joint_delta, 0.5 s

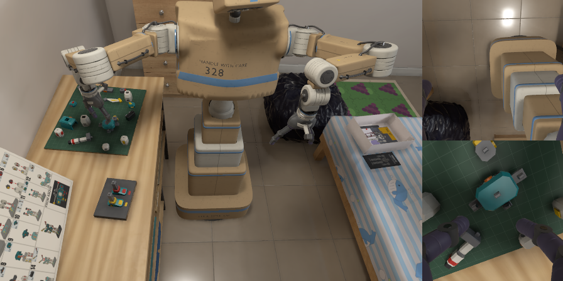R joints 107 27 103 126 67 0 61, 123 -542 879, 1 2 -100, 54 84 2, 49, tips 0 -33 146, 0 33 147. L joints 115 32 -99 117 -84 19 -95, 345 219 997, 0 0 -100, 0 -100 0, 126, tips 0 75 146, 0 -74 147. Torso joints 497. Base. Camera 943 -171 1784, -61 9 -79, 6 100 7

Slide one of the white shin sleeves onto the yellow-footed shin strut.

R499728460636525409236501t500500500i500500500 L499499499500500498500500 T501 B500500500
